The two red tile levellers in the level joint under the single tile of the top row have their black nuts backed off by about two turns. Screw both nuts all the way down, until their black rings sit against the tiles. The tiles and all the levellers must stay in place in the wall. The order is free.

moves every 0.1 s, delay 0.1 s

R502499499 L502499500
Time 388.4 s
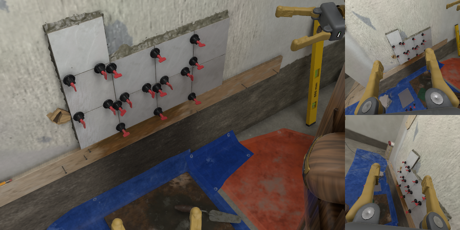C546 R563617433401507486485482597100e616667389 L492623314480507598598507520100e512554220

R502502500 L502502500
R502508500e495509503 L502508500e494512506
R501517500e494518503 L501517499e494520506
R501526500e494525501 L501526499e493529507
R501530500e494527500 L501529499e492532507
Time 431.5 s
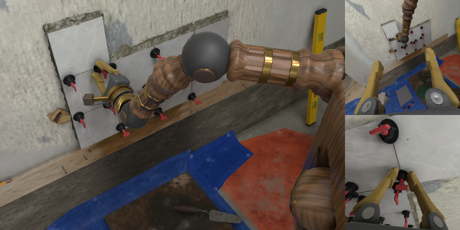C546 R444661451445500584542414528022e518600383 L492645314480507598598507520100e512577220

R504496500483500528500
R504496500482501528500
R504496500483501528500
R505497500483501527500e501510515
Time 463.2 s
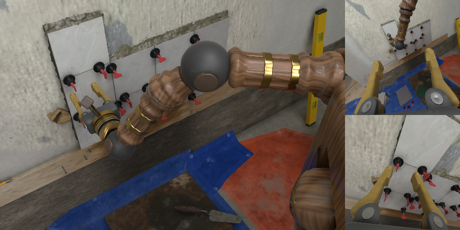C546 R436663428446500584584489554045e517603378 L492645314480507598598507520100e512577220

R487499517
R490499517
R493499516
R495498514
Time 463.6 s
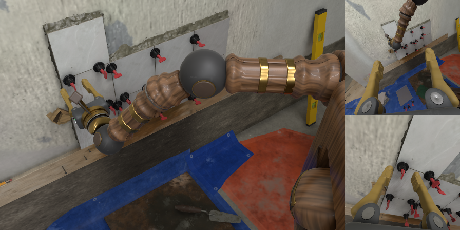C546 R430663433446500584584489554045e517609381 L492645314480507598598507520100e512577220

R497498512
R498498509
R499498507
R500499505
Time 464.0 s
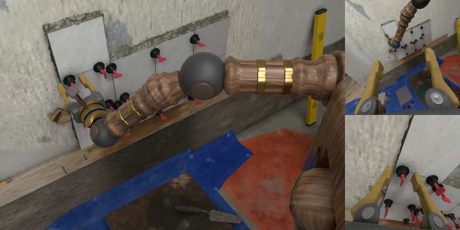C546 R427663438446500584583489554045e517612384 L492645314480507598598507520100e512577220

hold
hold
hold
hold
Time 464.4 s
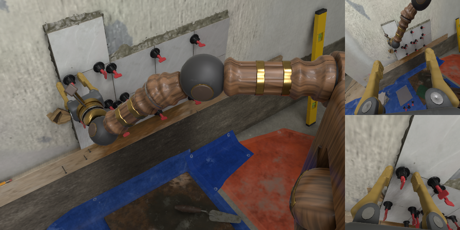C546 R426663439446500584583489554045e517613384 L492645314480507598598507520100e512577220

R504498500501500499500
R504498501501500499483
R504498501501500499500
R504498500
hold
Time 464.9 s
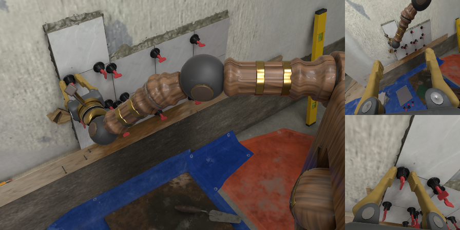C546 R426663440446500584583487554028e517614385 L492645314480507598598507520100e512577220

hold
R504498499500500500482
hold
hold
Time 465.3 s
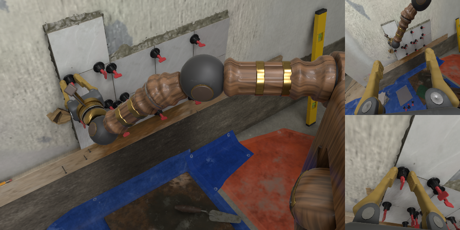C546 R426663440446500584583487554024e517614385 L492645314480507598598507520100e512577220

hold
R505498498
R506497496
R506497495493500510500
R505497496481500529500e502515506
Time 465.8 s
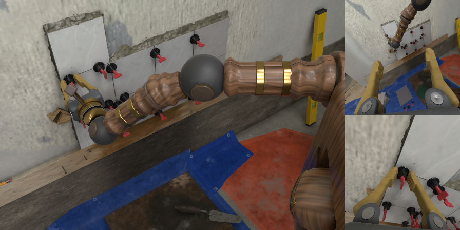C546 R426663439446500584583487554023e517614384 L492645314480507598598507520100e512577220

R505497496470500547500e502517510
R505497497464500556500
R505497497462500560500
R505498497462500560500
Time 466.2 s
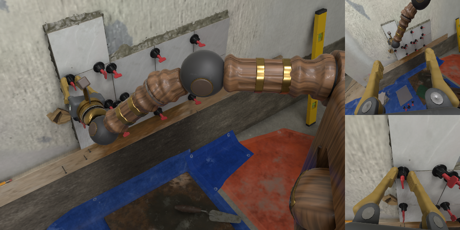C546 R426663439446501584578538550023e517613387 L492645314480507598598507520100e512577220

R504498497462500561500
R504498497462500561500
R504498497462500561500
R504498497462500560500e503521507
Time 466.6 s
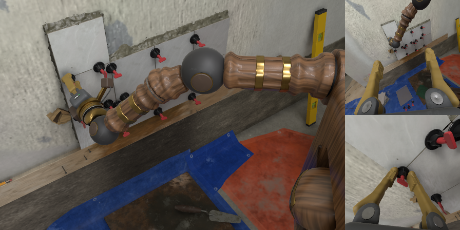C546 R426663439445500584529594519023e517613389 L492645314480507598598507520100e512577220

R504498498461500560500e503520508
R505498498461500560500e502520508
R505498498461500561500e502521506
R505498498462500561500e502523505
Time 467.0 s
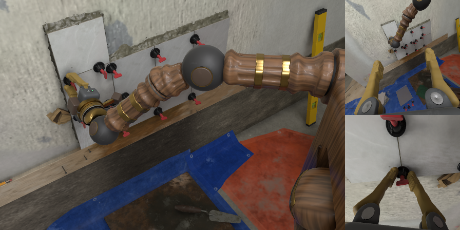C546 R426663439445500584461588474022e518613392 L492645314480507598598507520100e512577220

R504498498462501561500
R504498498462500560500
R504498498468500550500
R505498499480500531500
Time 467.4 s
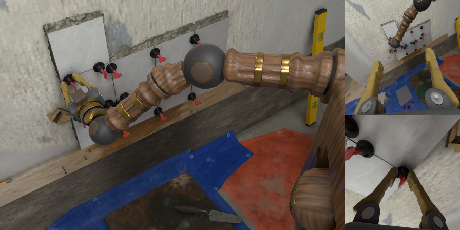C546 R426663439446500584419524447022e519615395 L492645314480507598598507520100e513577220

hold
hold
hold
hold
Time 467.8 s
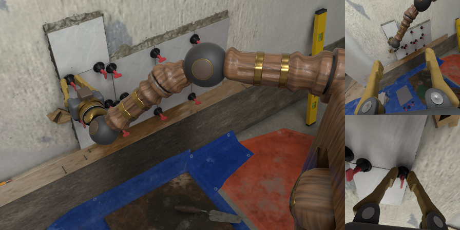C546 R426663439445500584416493446022e519615397 L492645314480507598598507520100e513577220

R504498498500500500514
hold
hold
hold
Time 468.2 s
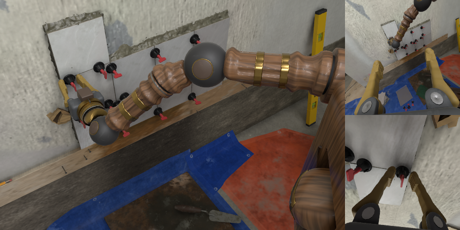C546 R426663439445500584416492446036e519615397 L492645314480507598598507520100e513577220

R504498500502500497500
R504498500512500482500
R504498500523500464500
R503498500532500450500
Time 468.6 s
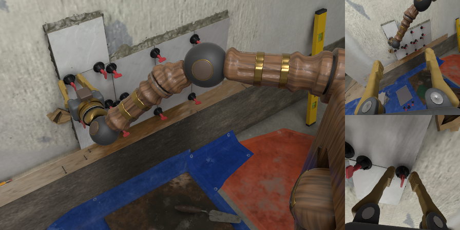C546 R426663439445500584416506445036e519615396 L492645314480507598598507520100e513577220

R503497500535500444500e499517489
R503498500536500443500
R504498500536500443500
R504499500536500442500
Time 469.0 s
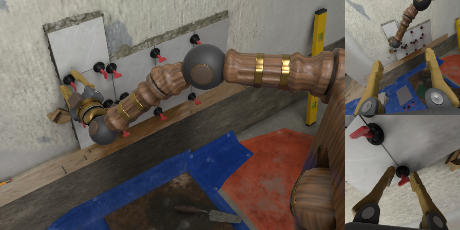C546 R426662439445500584443573463036e518614394 L492645314480507598598507520100e512577220

R504498499536500442500
R504498499536500442500
R504498500536500443500
R503499500536500443500e501522493
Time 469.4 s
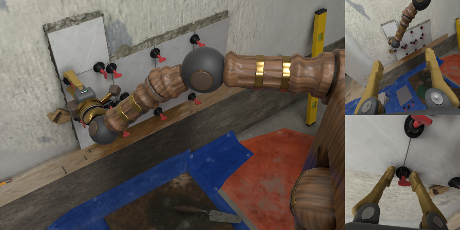C546 R426663439446500584505600503036e518613390 L492645314480507598598507520100e512577220

R503498500537500442500
R504499500537500442500
R504498500536499442500
R504498500536500443500
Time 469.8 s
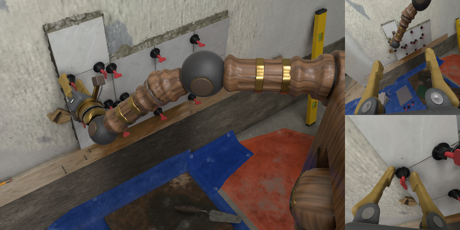C546 R426663440446500584564565541036e517614388 L492645314480507598598507520100e513577220

R504498500534500446500e501522499
R504498499524500461500e500522500
R504498500513500479500e502520501
Re502520501
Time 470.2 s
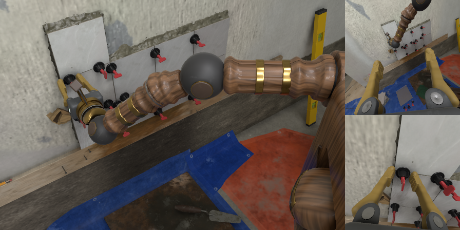C546 R425663440446500584584504554036e517614386 L492645314480507598598507520100e512577220

hold
hold
hold
R505498499500500500474
hold
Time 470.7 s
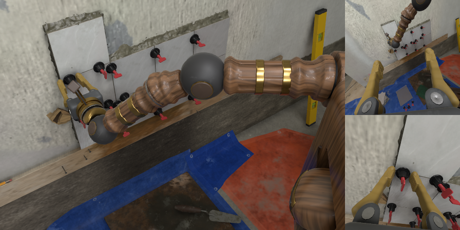C546 R425663440446500584584499554036e517614386 L492645314480507598598507520100e513577220

hold
hold
R504498499
hold
